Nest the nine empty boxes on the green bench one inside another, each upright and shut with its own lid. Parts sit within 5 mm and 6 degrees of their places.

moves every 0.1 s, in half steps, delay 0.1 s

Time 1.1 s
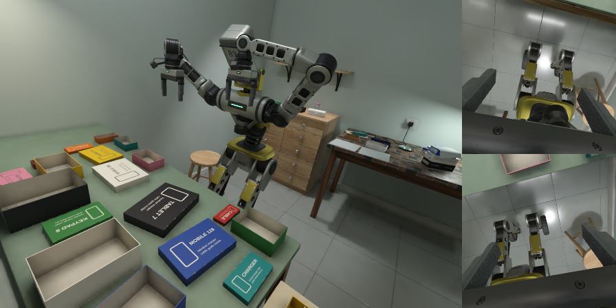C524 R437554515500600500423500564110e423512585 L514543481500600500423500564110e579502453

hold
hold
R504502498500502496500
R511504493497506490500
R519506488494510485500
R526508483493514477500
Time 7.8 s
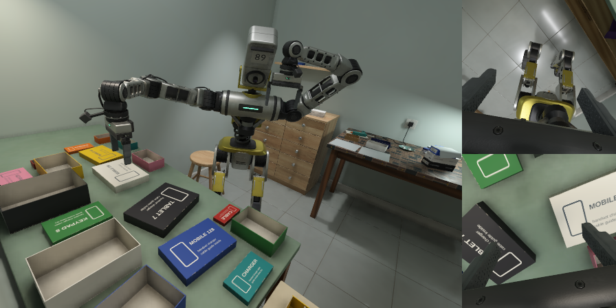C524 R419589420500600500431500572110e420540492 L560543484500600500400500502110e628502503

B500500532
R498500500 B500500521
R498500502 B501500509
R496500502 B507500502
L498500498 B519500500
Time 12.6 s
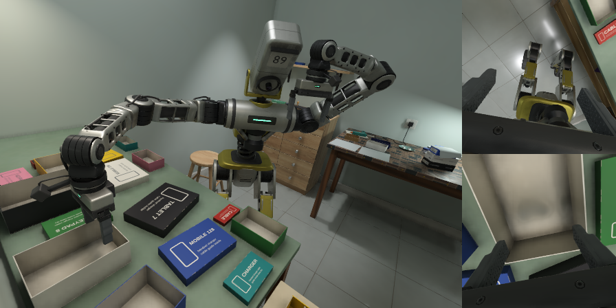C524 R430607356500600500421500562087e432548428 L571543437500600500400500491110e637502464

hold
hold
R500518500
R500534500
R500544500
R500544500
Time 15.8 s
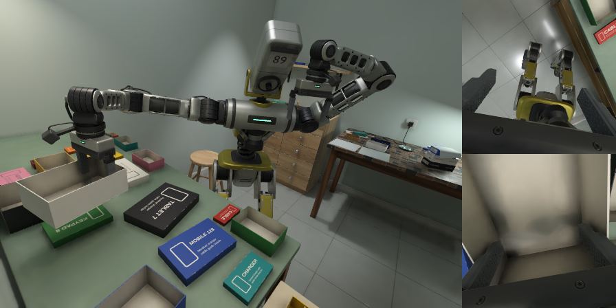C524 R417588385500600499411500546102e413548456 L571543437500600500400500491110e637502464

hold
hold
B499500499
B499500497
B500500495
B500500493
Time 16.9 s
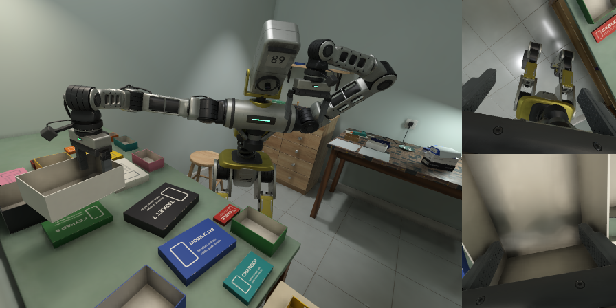C524 R412588391500600500413500550102e411548463 L568543436500600500400500496110e635502459

B500500483
B500500483
B500500483
B500500483
B500500483
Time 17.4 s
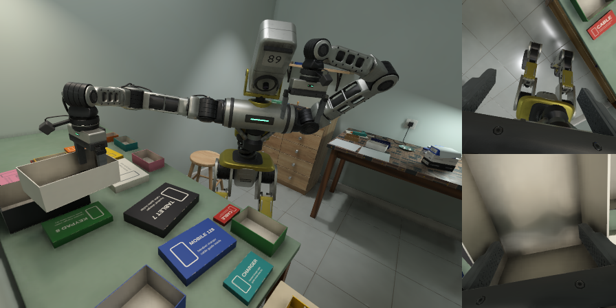C524 R406588399500600499417500555102e409548471 L564543434500600500400500502110e632502453

B500500484
B500500484
B500500485
B500500487
B500500489
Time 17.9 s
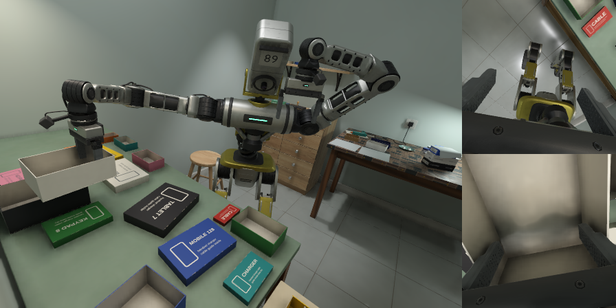C524 R400588407500600499420500560102e408548478 L560543433500600500400500508110e629502447

B500500490
B500500492
B500500494
B500500496
hold
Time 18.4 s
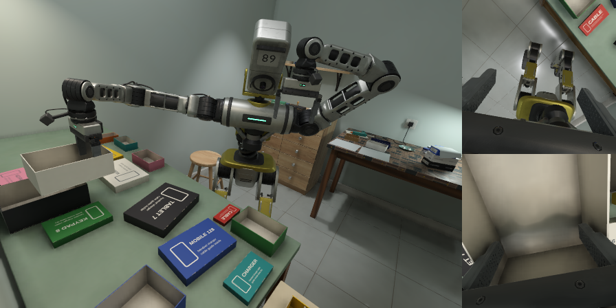C524 R397588411500600499422500562102e407548482 L558543432500600500401500511110e628502445

hold
hold
R484506498
R463512496
R441520495
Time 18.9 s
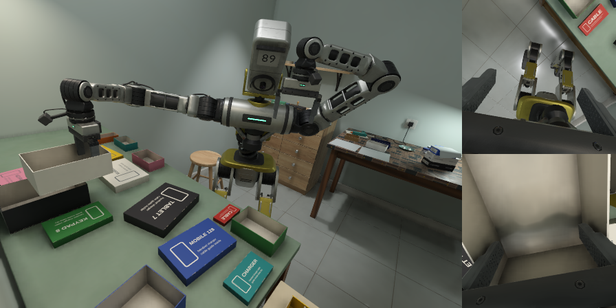C524 R393590411500600500422500563102e407548481 L558543432500600500401500511110e628502445

R429524492
R423526493
R425524493
R439520493
R457514495
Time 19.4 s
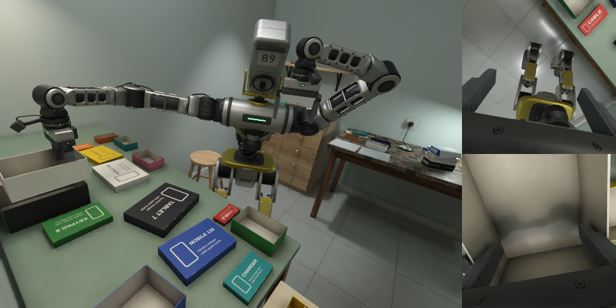C524 R375596410500600500422500563102e409548472 L558543432500600500401500511110e628502445

R477506497498500500500
hold
hold
hold
hold
R493514493
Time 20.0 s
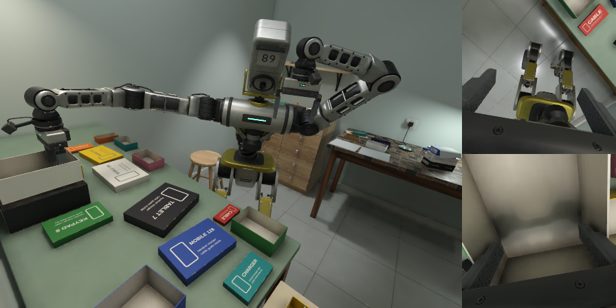C524 R372597409500600499422501562102e410548471 L558543432500600500401500511110e628502445

R488532487
R493548489
R498554496
R500558500
R500558500e502510498
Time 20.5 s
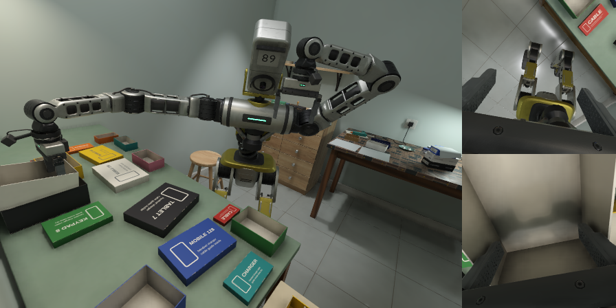C524 R370609407500600499422500563101e410552468 L558543432500600500401500511110e628502445

R500554500e502510496
R500544500
R500534500
R500524500
hold
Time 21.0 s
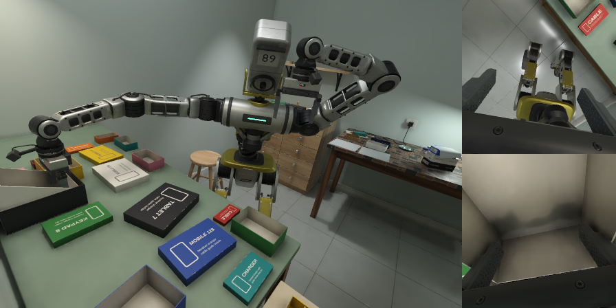C524 R370618407500600498422501562101e411554467 L558543433500600500401500511110e628502445

R500518502502500500490
R500514502502500500490
hold
hold
hold
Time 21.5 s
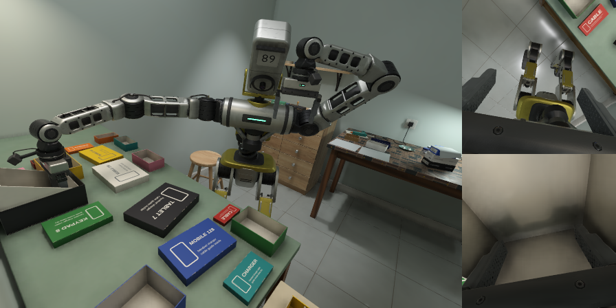C524 R370620407500600499422500562091e411555467 L558543432500600500401500511110e628502445

hold
R500498498500500500514
hold
R500500500
hold
R498500500
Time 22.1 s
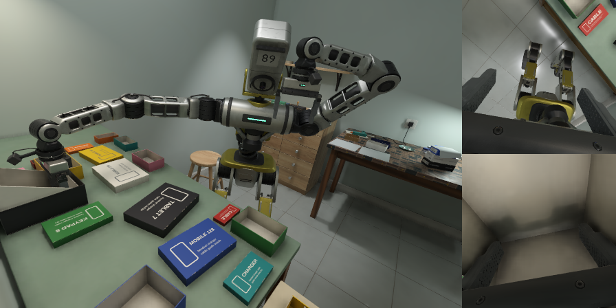C524 R370620407500600499422500562102e411555466 L558543432500600500401500511110e628502445

R496500500
hold
R498500500
R498500500500500500490
hold
hold
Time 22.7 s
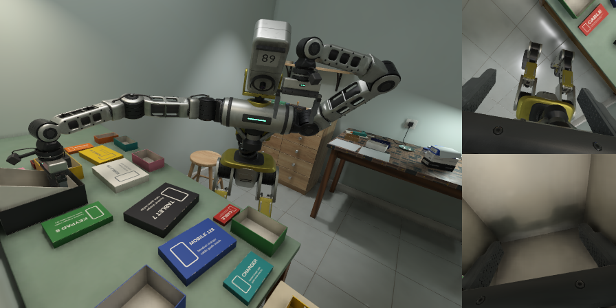C524 R369620407500600499422500562102e411555466 L558543432500600500401500511110e628502445

hold
hold
hold
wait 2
R498496498491500509500
R495494495482500516500
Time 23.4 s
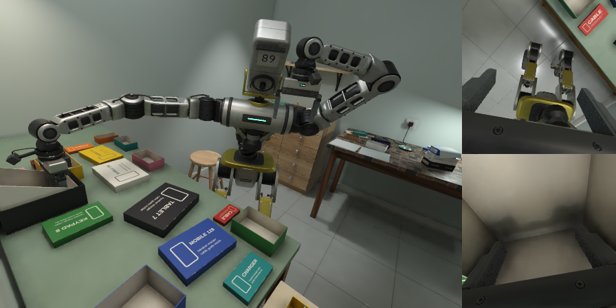C524 R369620407499600499422500562092e410555468 L558543432500600500401500511110e628502445

R493492495478500519500
R495492493476500521500
R495490493476500521500
R495490495478500519500
R493490495478500519500
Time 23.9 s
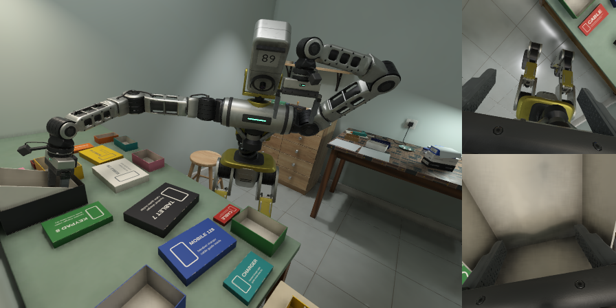C524 R368618406480596479422498562092e407555484 L558543432500600500401500511110e628502445

R495492495480500518513
R498494496487500512500
hold
hold
hold
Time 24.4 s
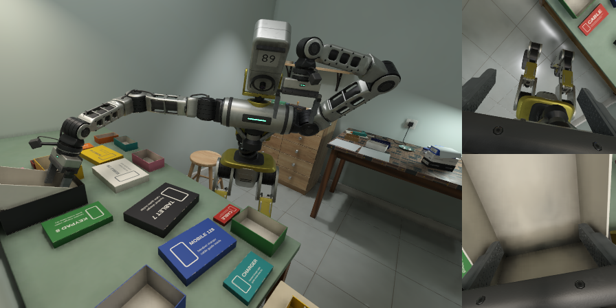C524 R367616405471590468422497563102e406556490 L558543432500600500401500511110e628502445

R500492500
R500482500
R502470502505500495500
R505460505511500489500
R505456507518500484500
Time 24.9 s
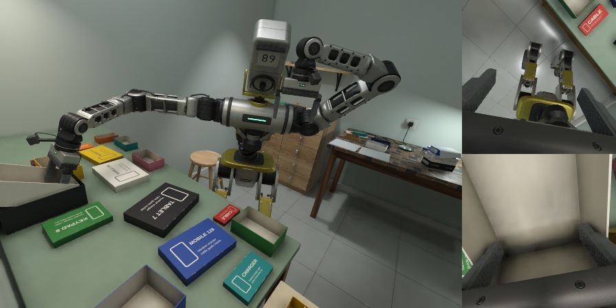C524 R368611405474592472422498563102e406555488 L558543432500600500401500511110e628502445

R507456511524500479500
R509456511527500477500
R509456509527500477500
R507460507525500477500
R505466507520500482500
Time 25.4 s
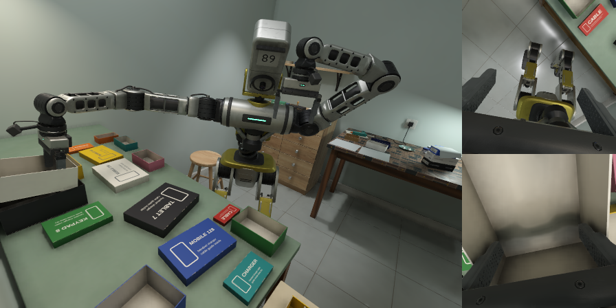C524 R370599408495600495422500562102e409550473 L558543432500600500401500511110e628502445

R502480504513500490500
hold
R500500500500500500500
hold
R500502500
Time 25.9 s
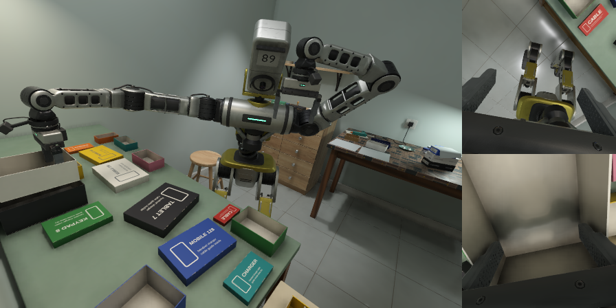C524 R370597408500600500422500562102e411549468 L558543432500600500401500511110e628502445

R498514502502500500500
R498532504506498499500e503502492
R498546504
R500552500
R500556500500500500500
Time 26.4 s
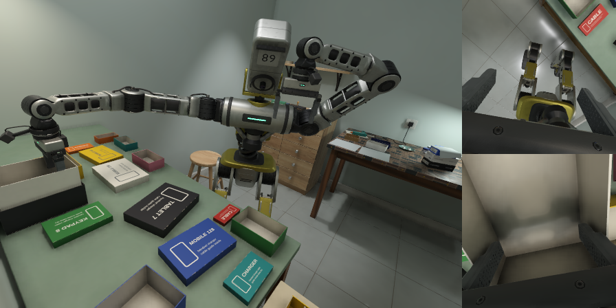C524 R370606409501600503421499561102e411551467 L558543432500600500401500511110e628502445

R500554500
R500550500
R498544500
R498532500
R500522500
